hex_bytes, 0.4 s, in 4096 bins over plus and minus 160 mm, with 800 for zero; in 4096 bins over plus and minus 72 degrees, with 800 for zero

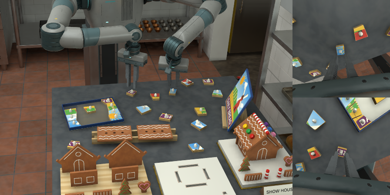R -37 996 1747, 0 100 0, -91 0 42, 22. L 157 995 1767, 7 91 40, -99 0 17, 22. Base. Camera 1048, 2 52 85, 100 -3 0

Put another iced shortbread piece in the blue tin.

80E800917800800800D3A800800800800800800D3A800800800
